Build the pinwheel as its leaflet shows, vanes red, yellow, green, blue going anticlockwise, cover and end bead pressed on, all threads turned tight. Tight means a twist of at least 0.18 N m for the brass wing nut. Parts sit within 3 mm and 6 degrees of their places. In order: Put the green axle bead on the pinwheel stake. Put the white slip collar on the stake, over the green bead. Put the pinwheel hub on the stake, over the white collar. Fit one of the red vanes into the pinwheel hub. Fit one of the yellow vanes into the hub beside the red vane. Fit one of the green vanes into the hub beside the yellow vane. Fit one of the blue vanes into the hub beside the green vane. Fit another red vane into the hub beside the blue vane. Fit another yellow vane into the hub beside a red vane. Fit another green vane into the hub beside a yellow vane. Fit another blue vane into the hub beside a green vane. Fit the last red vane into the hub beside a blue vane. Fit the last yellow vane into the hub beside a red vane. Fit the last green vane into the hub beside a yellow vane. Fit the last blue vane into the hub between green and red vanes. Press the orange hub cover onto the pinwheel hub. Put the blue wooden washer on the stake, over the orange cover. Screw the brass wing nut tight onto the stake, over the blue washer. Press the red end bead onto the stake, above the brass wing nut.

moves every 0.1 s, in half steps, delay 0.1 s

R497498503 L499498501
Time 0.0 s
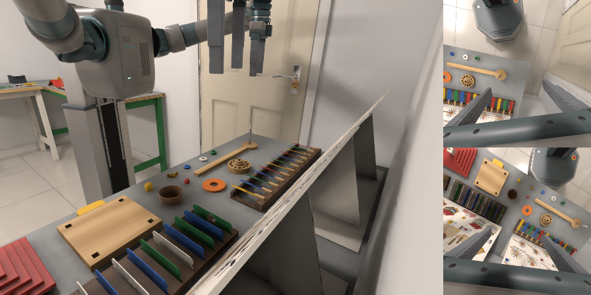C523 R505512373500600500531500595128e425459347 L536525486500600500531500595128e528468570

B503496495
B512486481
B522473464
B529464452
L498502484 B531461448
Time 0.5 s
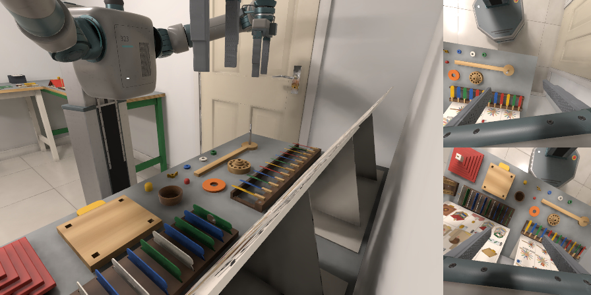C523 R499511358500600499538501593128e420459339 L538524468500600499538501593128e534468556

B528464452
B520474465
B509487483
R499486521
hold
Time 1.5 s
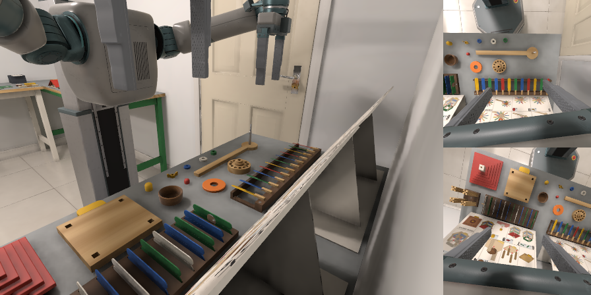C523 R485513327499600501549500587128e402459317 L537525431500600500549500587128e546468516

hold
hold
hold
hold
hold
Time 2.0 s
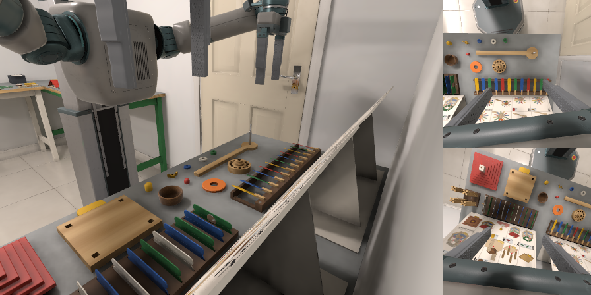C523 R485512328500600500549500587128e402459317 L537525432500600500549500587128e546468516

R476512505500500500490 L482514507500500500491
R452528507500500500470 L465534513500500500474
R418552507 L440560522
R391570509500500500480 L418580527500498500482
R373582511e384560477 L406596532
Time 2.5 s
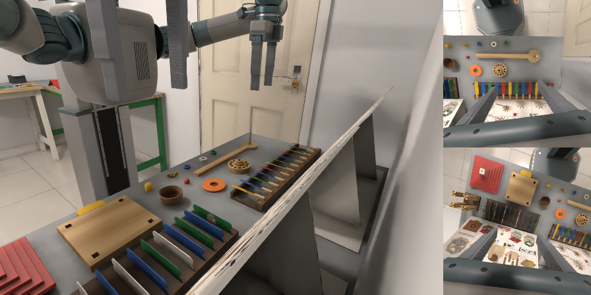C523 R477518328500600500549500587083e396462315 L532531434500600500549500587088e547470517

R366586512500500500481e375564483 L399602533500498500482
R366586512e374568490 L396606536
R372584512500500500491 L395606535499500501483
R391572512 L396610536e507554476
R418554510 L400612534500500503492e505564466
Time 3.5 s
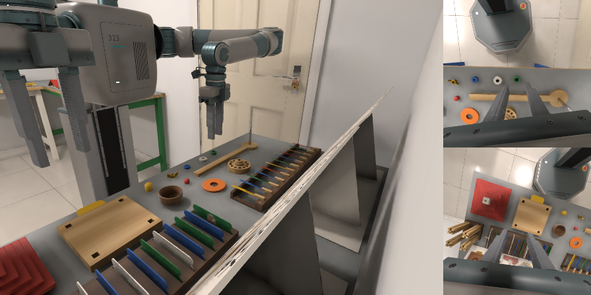C523 R443541330500600500549500587050e360482312 L497576444500600500548500588041e550494510

hold
hold
hold
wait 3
R499496504 L500496503
hold
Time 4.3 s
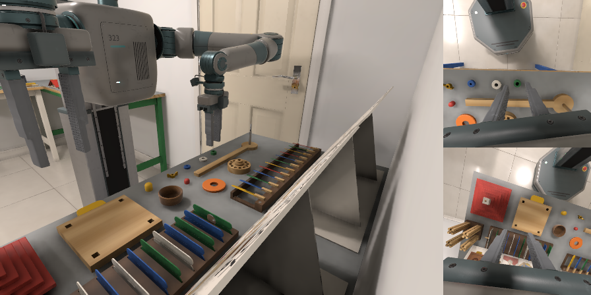C523 R443541330500600500549500587050e360482312 L496580444500600500548500588041e550500509

L499496504
R499496504
hold
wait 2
L500520503499498499500
L500542503
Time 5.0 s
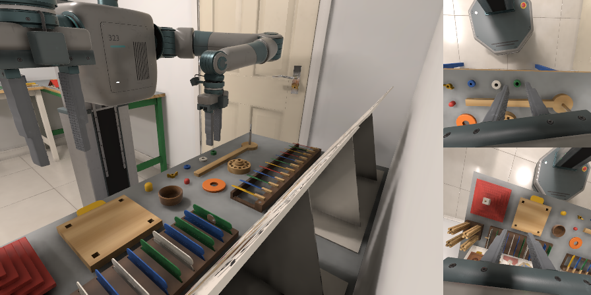C523 R443541331500600500549500587050e360482312 L496580445500600500548500588041e550499509

L500556503
L499556501
L500540503
hold
hold
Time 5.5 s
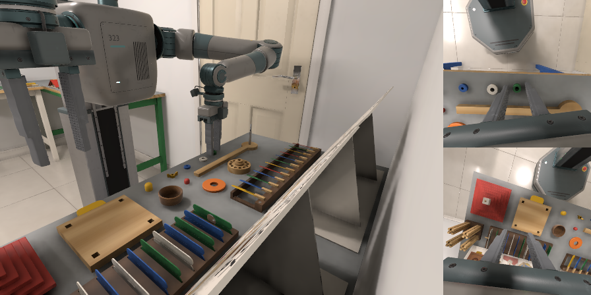C523 R443541331500600500549500587050e360482312 L496590445500600500547500588041e549507509

L499500501500500500460
hold
hold
hold
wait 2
L501470504e503472503
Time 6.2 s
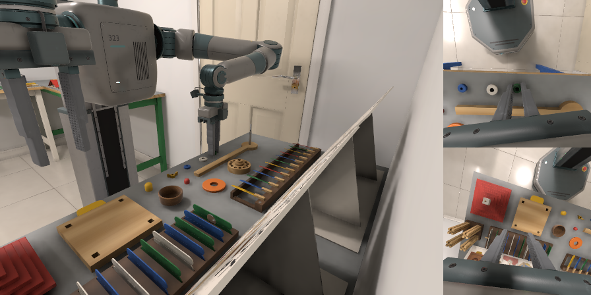C523 R443541331500600500549500587050e360482312 L496590445500600500547500588019e549507509

L507440507
L530404518
L557386533
L593392551
L619408564
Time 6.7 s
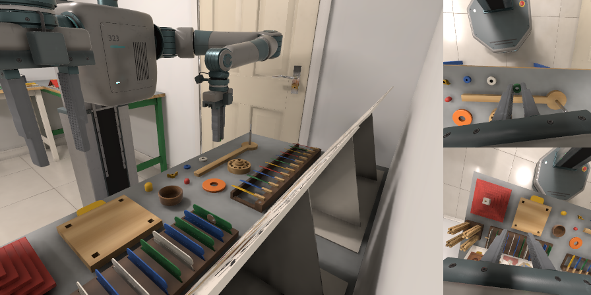C523 R442541331500600500549500587050e360482312 L502576447500600500547500588019e550497514

L634426571e487452643
L636438572e481464632
L611462560e482480599
L580488544
L546504527
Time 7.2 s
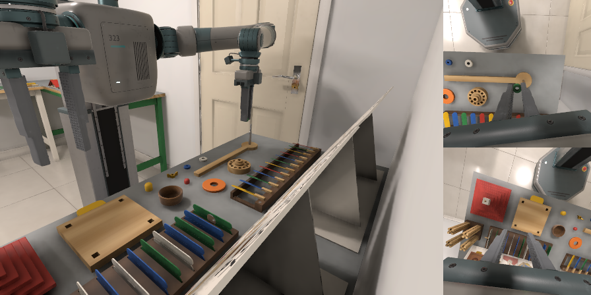C523 R443541331500600500549500587050e360482312 L527562461499600499547501588019e547487542

hold
hold
hold
hold
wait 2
L499520501
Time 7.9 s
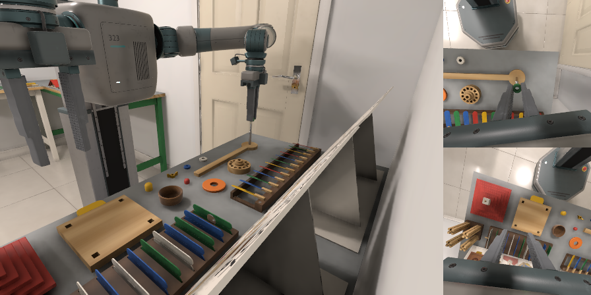C523 R443541331500600500549500587050e360482312 L531563463500600500547500588019e546488546

L499542501
L499554501
L500552500
L499540501
L499528501
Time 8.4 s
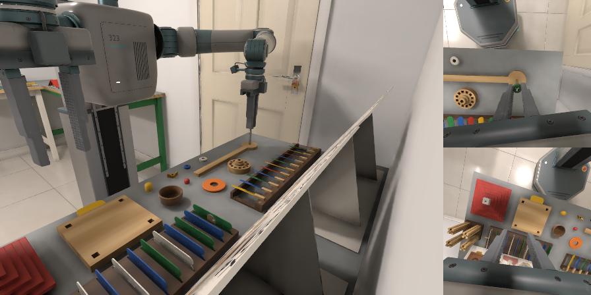C523 R443541331500600500549500587050e360482312 L531572463500600500547500588019e547492546

L499516501
hold
hold
hold
hold
L499516501
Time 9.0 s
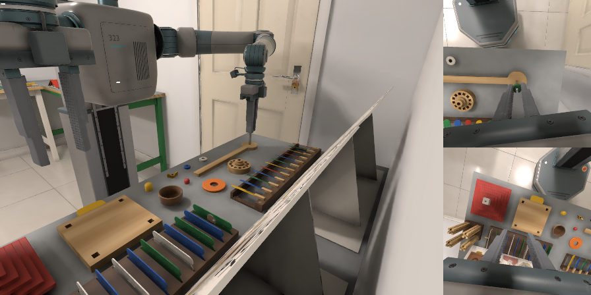C523 R443541331500600500549500587050e360482312 L531575463500600500547500588019e547495545

L499532501
L499550504
L500556503e501526493
L500552503
L499542501
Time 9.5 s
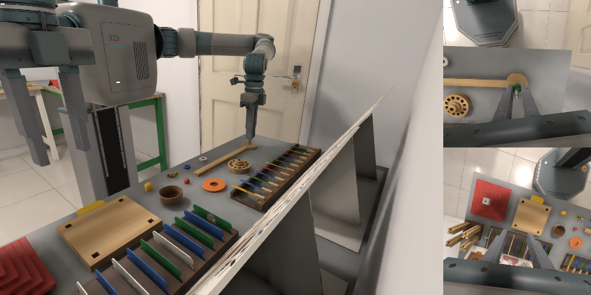C523 R443541331500600500549500587050e360482312 L531582463500600500547500588019e547499545

L499526501
hold
L499504501
hold
hold
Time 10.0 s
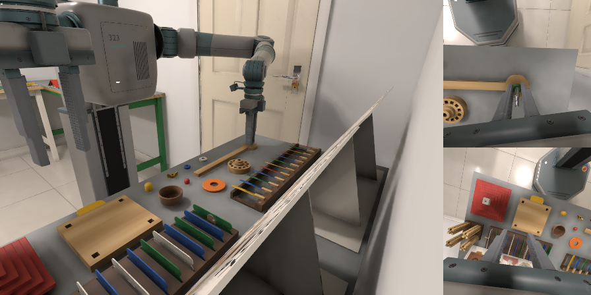C523 R443541331500600500549500587050e360482312 L531587463500600500547500588019e547501544

hold
L500498503500500500511
hold
hold
L499498501
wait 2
L499486501
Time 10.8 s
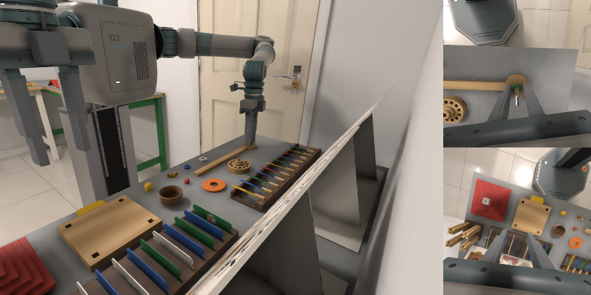C523 R443541331500600500549500587050e360482312 L531587463500600500547500588030e547501544

L499460501
L499432501
L500408503
L496392501
L490382496e499436499
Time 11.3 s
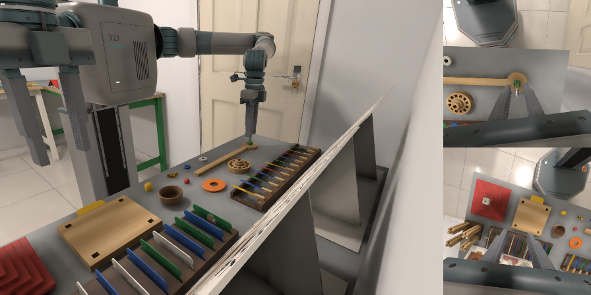C523 R443541331500600500549500587050e360482312 L531576463500600500547500588030e547497545

L464402479500500500505e502440469
L428442453e510456426
L394486428500500500503
L375516413
L369532408500500500504
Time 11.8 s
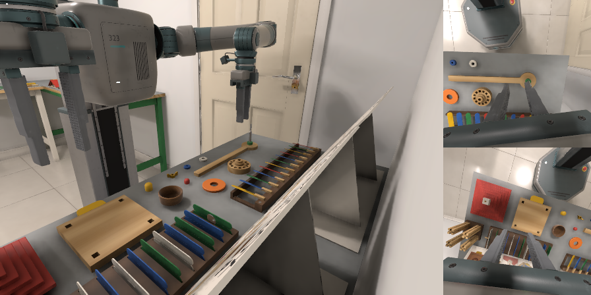C523 R443541331500600500549500587050e360482312 L520563454501600500547500588039e548487537

L367538408
L370544411499502501503e488528328
L377554418
L400564434
L433568457499500501500
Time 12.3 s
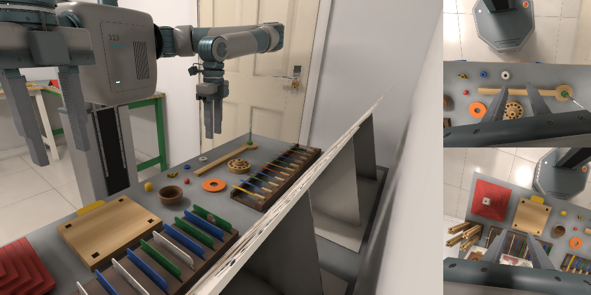C523 R442541331500600500549500587050e360482312 L494572435501600500548499588046e548491502

L464558479
hold
hold
L499504501
L499500501
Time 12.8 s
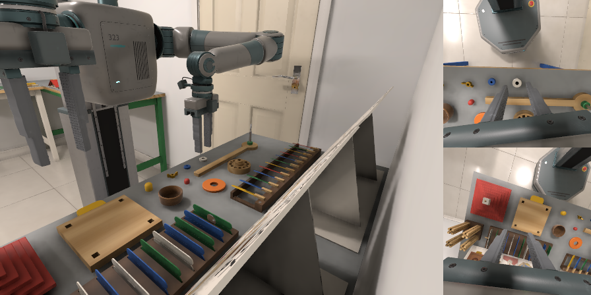C523 R443541331500600500549500587050e360481312 L488581431500600500548500588046e546499491

hold
L500502503
L500518503
L500538503
L500552503
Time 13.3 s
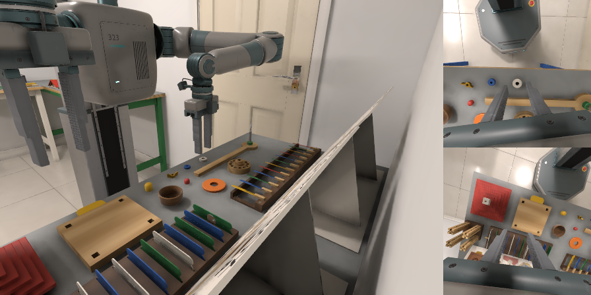C523 R442541331500600500549500587050e360481312 L488582431500600500548500588046e546500491

L497554503
L497540503
hold
L500506503
L500500503500500500460
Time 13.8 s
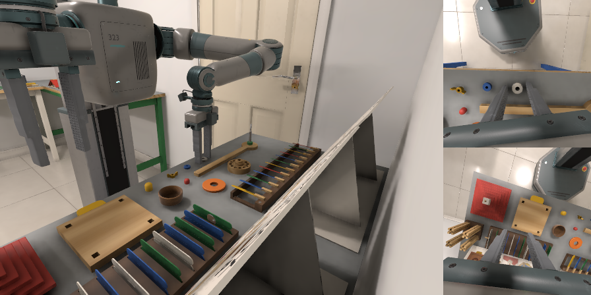C523 R443541331500600500549500587050e360481312 L488591431500600500548500588046e546507491

L500498503500500500460
L500498503500500500460
L499498501500500500490
L499498501500500500490
L499498501500500500490
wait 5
L501472504
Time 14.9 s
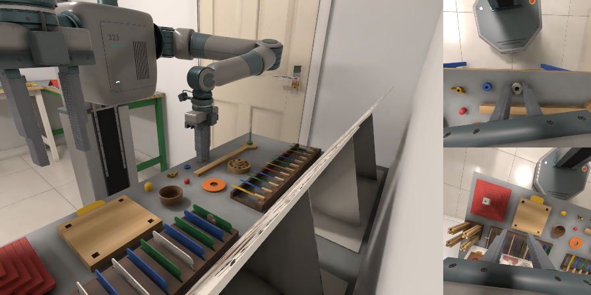C523 R443541331500600500549500587050e360481312 L488591431500600500548500588026e546507491

L507442507e506452508
L529406522
L555392541
L588400568
L612422586
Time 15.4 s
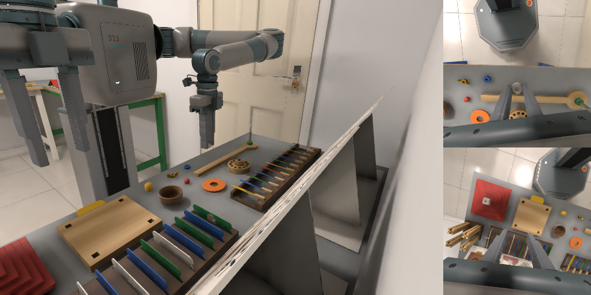C523 R442541331500600500549500587050e360482312 L493577435500600500548500588026e547497496

L626440597
L632450599e502466674
L633452598
L626456594
L603476577
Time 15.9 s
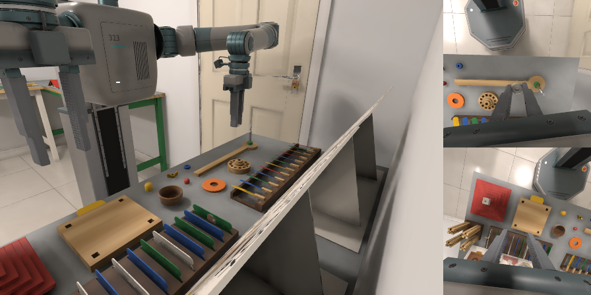C523 R443541331500600500549500587050e360482312 L519565454500600500548501588026e549488530

L573498557
L542510532
L519508515
hold
hold
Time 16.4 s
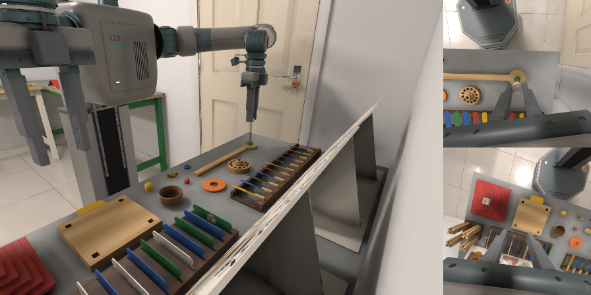C523 R443541331500600500549500587050e360482312 L531564463500600500548500588026e547488546

hold
L499520501
L500542503
L500554503e503526491
L501552501
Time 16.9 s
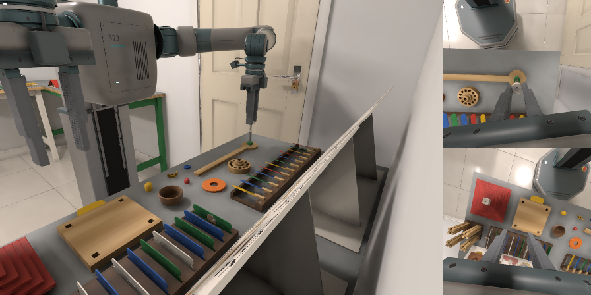C523 R443541331500600500549500587050e360482312 L531568463500600500548500588026e547490546

L499540501
L499528501
L499516501
hold
L499502501
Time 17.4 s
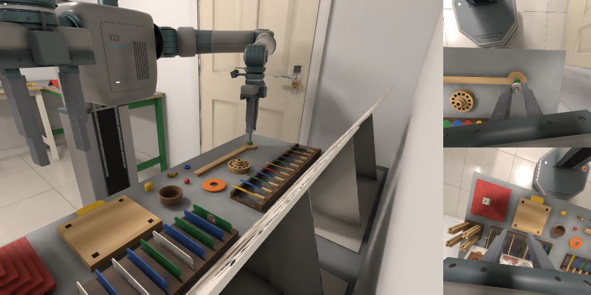C523 R443541331500600500549500587050e360482312 L531575463500600500548500588026e547494545

hold
hold
L499520501
L499540501
L499552501
L500550503
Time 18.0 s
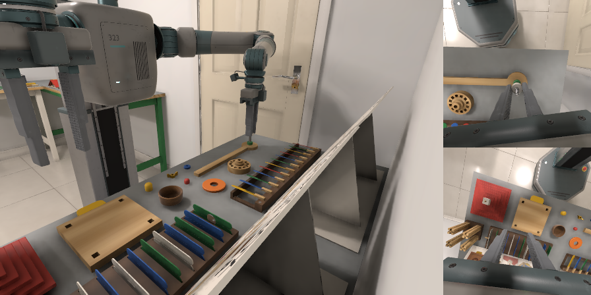C523 R443541331500600500549500587050e360482312 L531579463500600500548500588026e547496545

L499534501
hold
hold
L500500503
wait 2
L499498501500500500511
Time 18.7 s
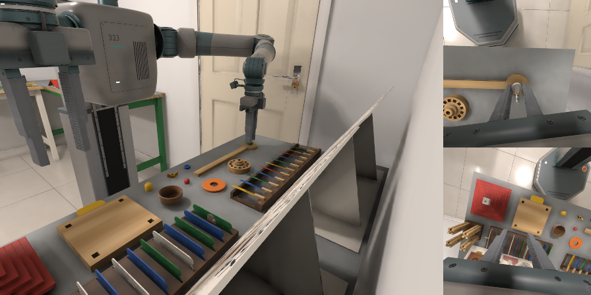C523 R443541331500600500549500587050e360482312 L531585463500600500548500588026e547500544

L499498501
hold
hold
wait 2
L500484503
L499458501
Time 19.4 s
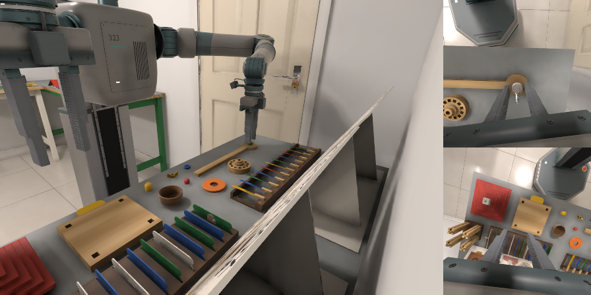C523 R443541331500600500549500587050e360482312 L531585463500600500548500588037e547500544

Re504500499 L499428501e497458506
L497404503e497444506
L494392489500500500508e500438492
L487394465e504438462
L475424426500500500523
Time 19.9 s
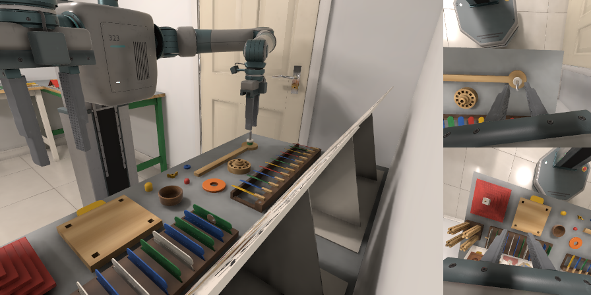C523 R443541331500600500549500587050e360482312 L531569462500600500548500588045e547492545

L464468388
L455508359500500500516
L450528344e506516323
L450542344500500500514e497522327
L450552350
